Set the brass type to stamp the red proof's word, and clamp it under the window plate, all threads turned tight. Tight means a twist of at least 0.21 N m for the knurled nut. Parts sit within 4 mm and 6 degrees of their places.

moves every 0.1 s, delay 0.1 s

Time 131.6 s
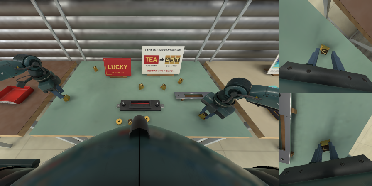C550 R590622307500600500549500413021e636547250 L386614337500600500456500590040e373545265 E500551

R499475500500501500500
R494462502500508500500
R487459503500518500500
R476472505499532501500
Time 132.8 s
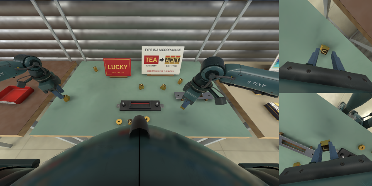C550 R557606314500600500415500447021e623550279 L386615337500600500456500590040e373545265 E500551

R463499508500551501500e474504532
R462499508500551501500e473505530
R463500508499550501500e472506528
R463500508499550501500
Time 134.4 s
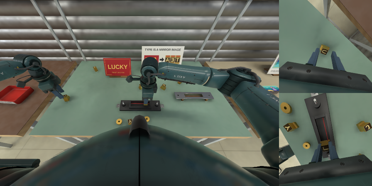C550 R511613324500600501500499600021e585561307 L386615337500600500456500590040e372545265 E500551

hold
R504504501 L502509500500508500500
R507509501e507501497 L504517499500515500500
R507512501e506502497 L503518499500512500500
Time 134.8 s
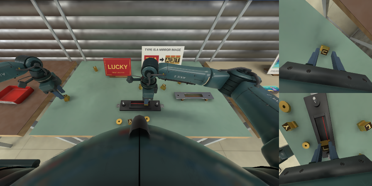C550 R513615325500600500500500600021e586562307 L386618337500600500466500594040e373546266 E500551

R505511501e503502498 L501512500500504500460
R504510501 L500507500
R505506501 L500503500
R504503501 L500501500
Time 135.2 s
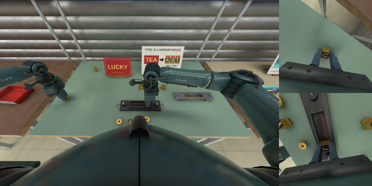C550 R515619325500600500500500600021e588563305 L387622337500600500469500595022e373547266 E500551

L500501500
hold
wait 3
R501501500500499499511 L500489500
L502475500500501500500
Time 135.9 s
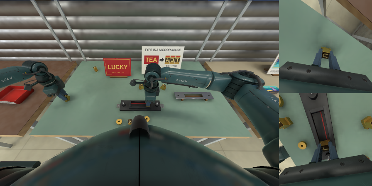C550 R515619325500600500500500600026e588563305 L387621337500600499469501595021e373546266 E500551

L513461500
R500498500 L527458497500502500500
R500487500 L546471496500504500500
R502477502500501500508 L562488494500505500500
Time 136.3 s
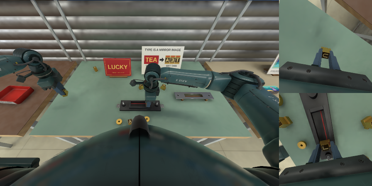C550 R515617325500600500499500600032e588562306 L398606336500600500472500596021e373543266 E500551

R511480509501504500500 L570498493500505500500
R523489518500509500500 L572500492499505499500e514498529
R540496532500515500500 L572500492499505499500
R553499543500520500500 L571499493500506500500
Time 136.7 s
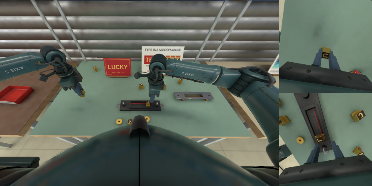C550 R525611333500600500512500599040e594559304 L428605333500600500480500598021e379543277 E500551

R560501548500522500500 L571500492500506500500
R561500550500523500500 L572500492500505499500
R561501550500523500500 L572500492500505499500e540501541
R561501550500523500500 L571499493500506500500e545498540
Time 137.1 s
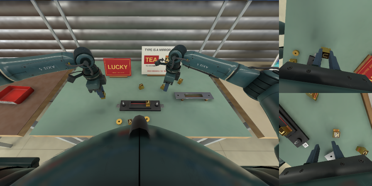C550 R550611353500600500544500590040e603557299 L458606330500600500488500599021e393544294 E500551

R560501549500523499500 L571499493500506500500e552500538
R557502547500522499500 L571499493500505499500e555503533
R545507537501517499500 L571500493500505499500e557503528
R530511525501512499500 L567502493500505499500e560502523
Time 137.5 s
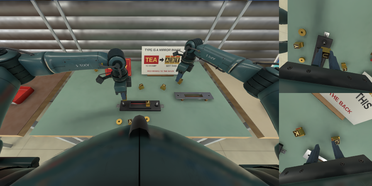C550 R574613372500600500569500572040e600555301 L489606327500600500496500600021e416545309 E500551

R515509512e492501506 L553513494500504500500
R504503505501502500500e497498503 L536522496500503500500
L517518498
L505508500
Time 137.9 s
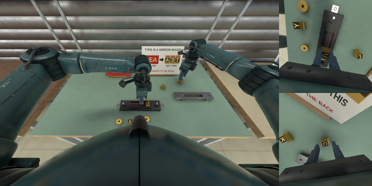C550 R578614375500600500573500568040e598555303 L505612325499600499500501600021e432548313 E500551

hold
hold
hold
hold
R500509498500498500500 L502504500
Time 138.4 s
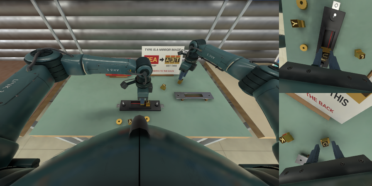C550 R578614375500600501573499568040e598555302 L505612325500600500500500600021e432548313 E500551

R501517497500496500500 L505510500
R501518498 L505512500
R500512500500499500460 L503511500
R499507500 L503509501
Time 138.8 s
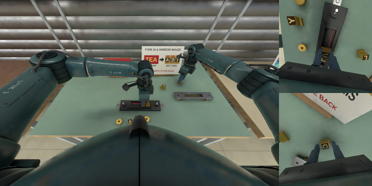C550 R578621374500600500571500571034e598558302 L507617325499600500500500600021e434550313 E500551

R500504500 L505507501
hold
hold
L501500500501500499500
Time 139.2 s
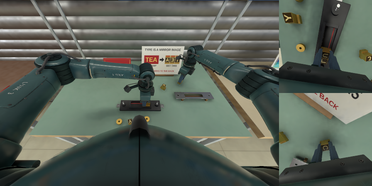C550 R578622375500600500571499571021e597558302 L508619325499600500500500600021e436551313 E500551

hold
hold
R500489500 L501500500500500500511
R499476499500498500500
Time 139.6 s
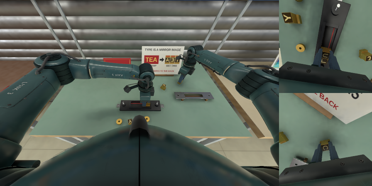C550 R578620374500600500571500571021e598558302 L508619325500600500500500600027e436551313 E500551

R494464497500491500500 L500500500
R487462492500481500500 L500498500
R476474485500466500500 L500488500
R469490479500454500500 L498477499500502500500
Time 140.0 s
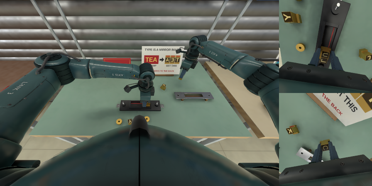C550 R572607371500600501548499588021e601552301 L509617325500600500500500600032e436550313 E500551

R464499476500448500500 L491479497500510500500
R463500476501446500500 L482488494500520500500
R463500477501446500500 L468496490499534500500
R464499477500447500500 L457499486500547500500
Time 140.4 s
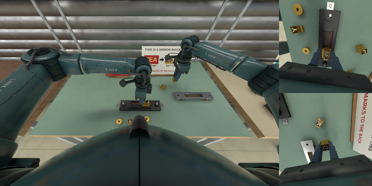C550 R557607361500600501472499596021e602553300 L501611323500600500529500596032e427547312 E500551

R463499476500447500500 L451500484500553500500
R463499476500446500500 L450499484500555500500
R464499476500446500500 L451497484500555500500
R464499476500447500500 L451496484500555500500
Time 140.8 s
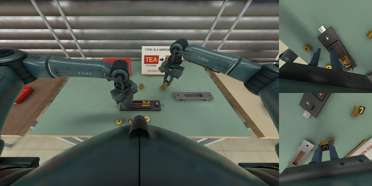C550 R541607351500600500412500548021e599553302 L480610316500600501589499547032e407544304 E500551

R464499476501447500500 L451497484500555500500
R463499477501446500500 L451497484500555501500
R463499477500446501500 L451496484500555501500
R464499476500447501500 L453496485500553500500e462494458
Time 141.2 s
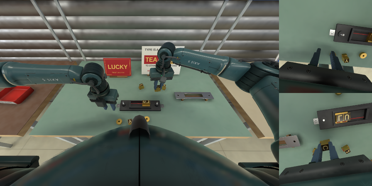C550 R526607341500600500404500471021e592553306 L459608309500600501595500469032e388542289 E500551

R464499476501447500500 L463498488500542500500e471494463
R464499476501447500500 L475499492500528501500
R464500477500447500500 L488499496500515501500
R466499478500449501500 L496499499
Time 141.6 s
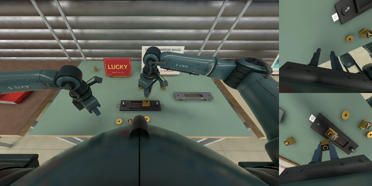C550 R511607331500600500452500412021e583553310 L448608305500600500572500430032e379541278 E500551

R473500482500459501500
R482502487500472500500
R489513492500483500500
R494523496500490500500
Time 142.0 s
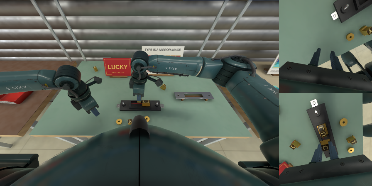C550 R502609325500600499497499400021e576553311 L447608305500600500571500430032e379541278 E500551

R497518498
R499506500
R500500500
hold
R501500500
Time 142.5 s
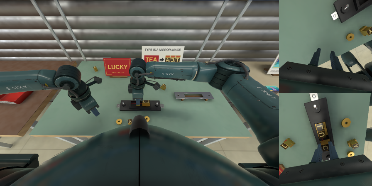C550 R501614324500600499500499400021e575556311 L447608305500600500571500430032e379541278 E500551

R505502501
R508505502
R507508502
R504510501
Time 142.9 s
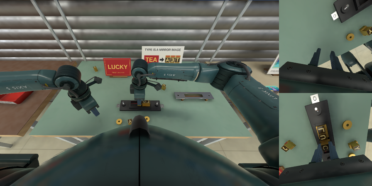C550 R503616325500600499500499400021e577557311 L447608305500600500571500430032e379541278 E500551

R503509501
R504506500
R504503500
hold
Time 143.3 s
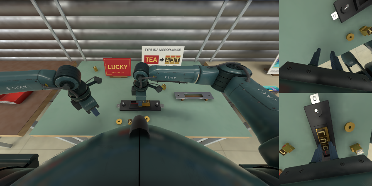C550 R505619325500600499500499400021e578558310 L448608305500600500571500430032e379541278 E500551

hold
hold
R502501500500500500511
hold
hold
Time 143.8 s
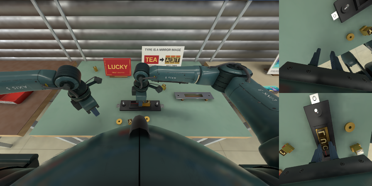C550 R505619325500600499500499400030e578558310 L448608305500600500571500430032e379541278 E500551

hold
R500494500
R500482500
R505478504501497500508
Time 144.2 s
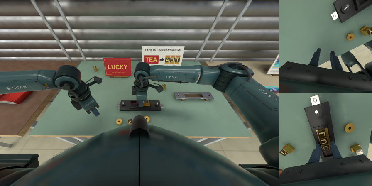C550 R505616325500600499500499400032e579557310 L448608305500600500571500430032e379541278 E500551

R512484511501492500500
R525493523500484500500
R538498535500476499500
R546500541501470499500
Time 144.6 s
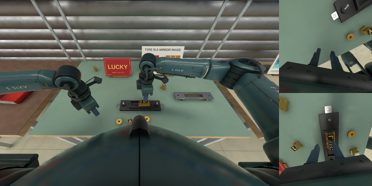C550 R515612334500600499522499402040e586553309 L448608305500600500571500430032e379541278 E500551

R548500543501468500500
R549500544500467500500
R549501544501467500500
R542504538501471500500
